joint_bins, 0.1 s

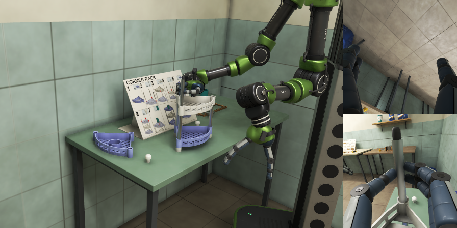R joints -15 19 52 89 -98 -20, 532 139 280, 29 96 3, 96 -29 0, 10, tips 0 -13 145, 12 14 146, -12 14 146. L joints 50 -15 110 -27 -105 -44, 244 489 148, 22 24 -94, -97 -8 -25, 126, tips 0 75 145, 12 -74 147, -12 -74 147. Torso joints 735. Base. Camera 314 1475 660, 18 -92 -34, -98 -21 5

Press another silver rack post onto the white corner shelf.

128 129 127 129 127 125 0 128 120 132 128 137 132 128 136 132 128 128 128 128 128 128 255 128 128 128 128 128 128 128 128 128 128 128 128 128
